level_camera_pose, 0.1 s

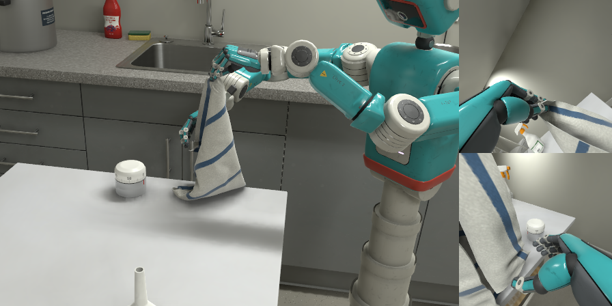R -44 445 979, 10 66 -74, -99 0 -13, 50, tips 10 1 82, 14 61 83, 2 61 82, -8 61 80, -18 62 71. L -18 275 904, -71 70 9, 70 71 -5, 0, tips 13 -27 83, 16 -34 83, 3 -27 83, -8 -29 81, -18 -30 72. Camera 1452, 2 43 90, 100 -4 0
R489611495510566426401500487050t500500500i500500500m500500500r500500500l500500500 L495569476429570509570571495000t500500500i500500500m500500500r500500500l500500500

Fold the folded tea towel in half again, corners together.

Lt499482492i497511495m500503498l500499500
